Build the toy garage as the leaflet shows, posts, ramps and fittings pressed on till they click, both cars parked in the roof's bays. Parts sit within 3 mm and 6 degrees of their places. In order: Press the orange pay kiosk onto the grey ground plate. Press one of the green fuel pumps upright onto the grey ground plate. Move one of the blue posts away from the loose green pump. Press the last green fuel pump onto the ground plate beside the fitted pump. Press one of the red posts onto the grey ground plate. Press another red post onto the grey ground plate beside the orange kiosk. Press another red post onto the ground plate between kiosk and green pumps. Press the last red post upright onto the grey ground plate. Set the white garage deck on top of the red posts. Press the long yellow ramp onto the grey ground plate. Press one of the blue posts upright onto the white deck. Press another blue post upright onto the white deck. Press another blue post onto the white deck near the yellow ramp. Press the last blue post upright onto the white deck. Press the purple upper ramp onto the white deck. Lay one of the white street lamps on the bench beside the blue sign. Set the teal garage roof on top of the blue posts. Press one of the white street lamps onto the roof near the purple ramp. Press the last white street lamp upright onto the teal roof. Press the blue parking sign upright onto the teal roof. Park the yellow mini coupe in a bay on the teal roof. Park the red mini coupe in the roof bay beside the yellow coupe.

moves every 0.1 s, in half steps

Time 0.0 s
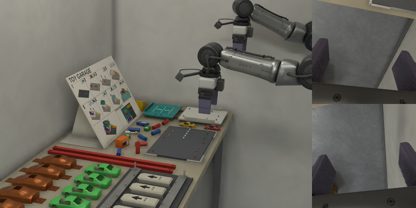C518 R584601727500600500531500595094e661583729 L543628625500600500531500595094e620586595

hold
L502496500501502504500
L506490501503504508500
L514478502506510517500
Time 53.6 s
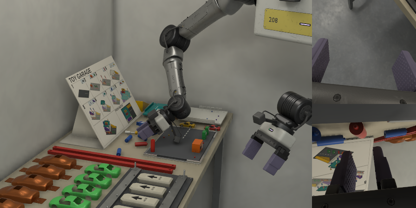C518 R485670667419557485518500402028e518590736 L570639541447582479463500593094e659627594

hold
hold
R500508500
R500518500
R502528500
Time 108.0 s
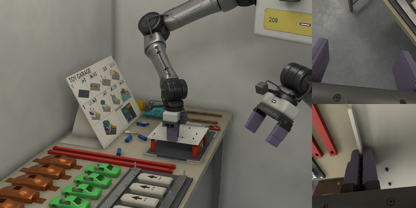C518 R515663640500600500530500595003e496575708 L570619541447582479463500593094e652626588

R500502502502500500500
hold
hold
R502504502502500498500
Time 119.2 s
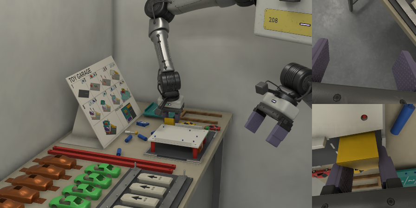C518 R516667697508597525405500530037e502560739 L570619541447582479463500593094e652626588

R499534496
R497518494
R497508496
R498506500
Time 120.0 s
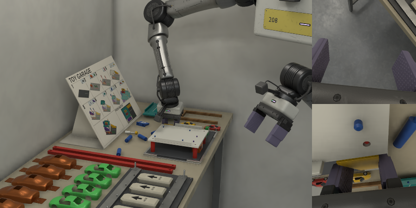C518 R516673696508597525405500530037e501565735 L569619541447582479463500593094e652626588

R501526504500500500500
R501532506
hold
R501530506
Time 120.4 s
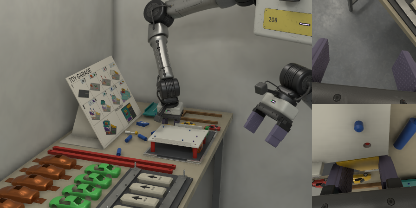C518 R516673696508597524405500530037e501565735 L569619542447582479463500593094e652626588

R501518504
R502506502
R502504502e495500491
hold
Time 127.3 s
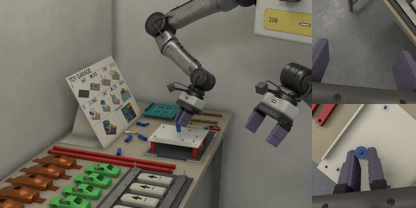C518 R522654654456586474449499586014e504579725 L570619541447582479463500593094e652626588

R521512460480510532500e526566455
R511516479490504519500
R503514492
R500510500500500502500
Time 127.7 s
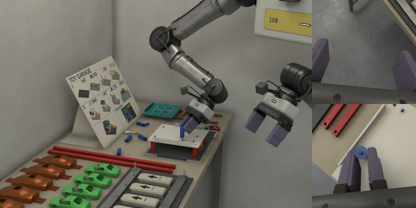C518 R526656646438571468454500589014e508589719 L570619541447582479463500593094e651626588

hold
hold
hold
R502504500
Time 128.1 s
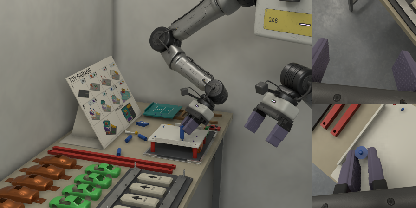C518 R526657646437571468454500589014e508589719 L570619541447582479463500593094e651626588

R504508500
R504508500
R502506500
R500506500
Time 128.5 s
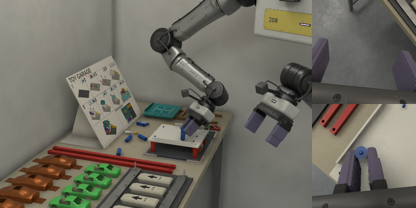C518 R526659646437571468454500589014e508590718 L570619541447582479463500593094e652626588

R500508500
R498510500
R496512498
R494520497
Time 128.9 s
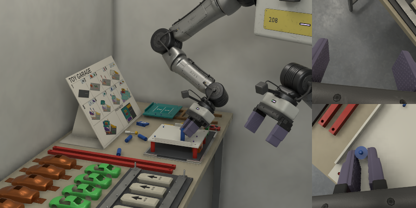C518 R526659646437570468454500589014e509591718 L570619542447582479463500593094e652626588

R494524497
R492524497
R494522497
R496512498
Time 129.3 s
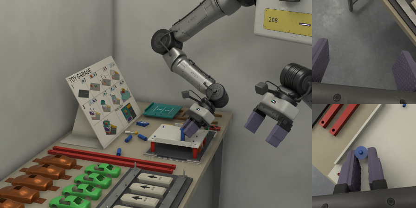C518 R526660646436569467454500589014e509591718 L569619542447582479463500593094e652626588

R500504500
R500502500
hold
R500502500
hold
R500502500500500498511
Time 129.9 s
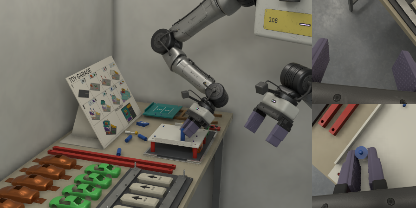C518 R526660646437570467454500589014e509591718 L570619541447582479463500593094e651626587

hold
hold
hold
hold
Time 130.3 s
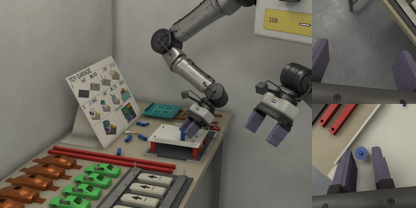C518 R526660646437571467454500589025e509591718 L570619541447582479463500593094e651626587

hold
R500492500
R500480500e492490499
R500462500e488482501
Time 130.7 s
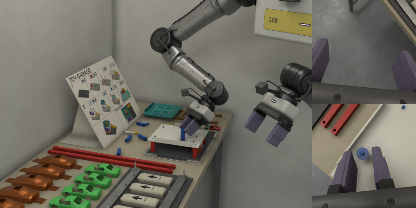C518 R526657646437571467454500589025e508590719 L570619541447582479463500593094e651626588

R498450504502504498500e487478506
R488446513503512494500e486474514
R475452523503522490503
R457470537506538487500
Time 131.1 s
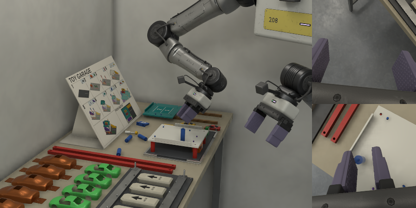C518 R522646650438575477466500594025e505584722 L570619541447582479463500593094e652626588

R447488550507550479500
R440502559505560474500
R434508564501566472500e491456539
R434510564497566471500e493452541
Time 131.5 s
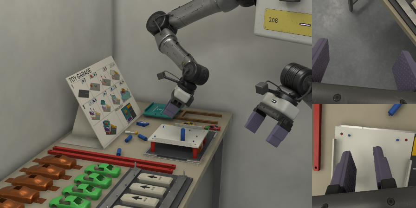C518 R509646663450587505512500599028e504576730 L570619541447582479463500593094e652626588

R434508562496566471500e497450544
R436510563492568471500
R436510559487566474500
R441514553485562478500
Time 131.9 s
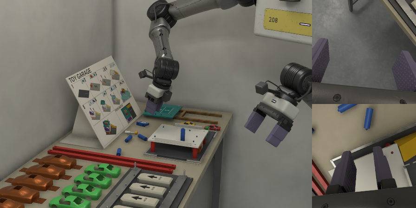C518 R495649677475595517558500581028e504566739 L569619541447582479463500593094e652626588

R448520546484554480500
R462534534488540486500
R475550523493526493500
R491566511497512496500
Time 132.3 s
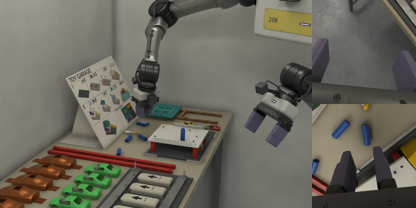C518 R487658683489598515578500562028e506564743 L570619541447582479463500593094e652626588

R498570502498504498500
R500566500
R500556500e501528478
R500540500
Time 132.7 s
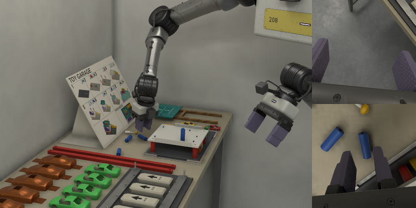C518 R487671684490598514579499561028e506572738 L570619541447582479463500593094e652626588

R498522498
R502510500
hold
hold
hold
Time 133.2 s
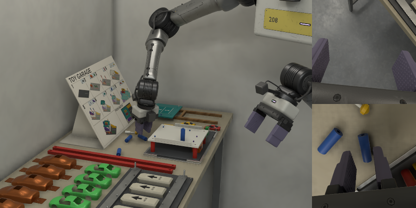C518 R487673683490598514579499562028e506574737 L570619541447582479463500593094e652626588

R500508500
R500518500
R502528500
R502532500500500502500
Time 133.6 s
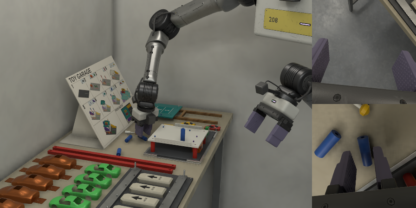C518 R487677684490598514579499562028e507576735 L570619541447582479463500593094e652626588

R502524500
R502512502
R500506500
R500502500
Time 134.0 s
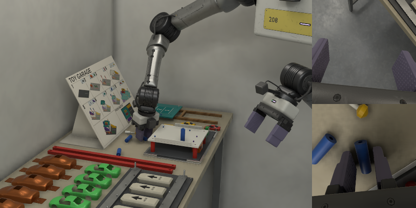C518 R487680684489598514579500562028e508578734 L570619541447582479463500593094e652626588

hold
R500500500498502500472
hold
R500500500500500500500
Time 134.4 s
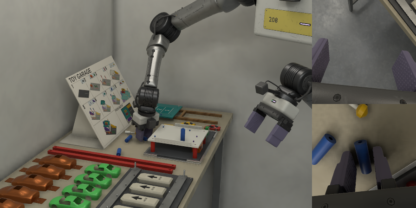C518 R488681684489598513579501561024e508578734 L570619541447582479463500593094e652626588

hold
hold
hold
hold
hold
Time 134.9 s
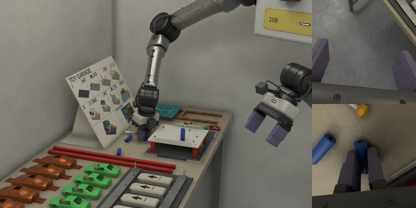C518 R488680684489598514579500561014e508578734 L570619541447582479463500593094e652626588

R500490500
R500480500
R498462500
R500444500
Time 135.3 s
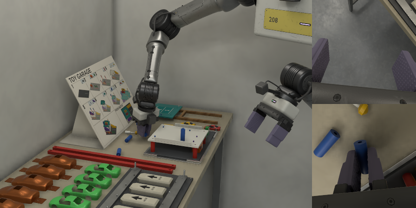C518 R488674683489598513579501561014e507576736 L570619541447582479463500593094e652626588

R500430500498500498500
R500426498497500496500
R503436488487500488500
R509452477476498481500
